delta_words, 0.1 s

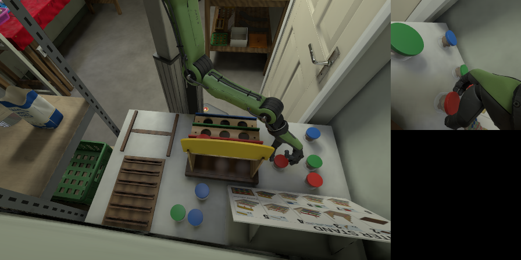R 287 683 274, -14 86 -49, 99 10 -10, 56, tips 15 11 124, 24 82 125, 7 82 125, -10 40 66. Base. Camera 741, -5 85 52, 100 6 0

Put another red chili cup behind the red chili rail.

R down 8 open 1t499499500i500501500m500500500r500500500 B500500500
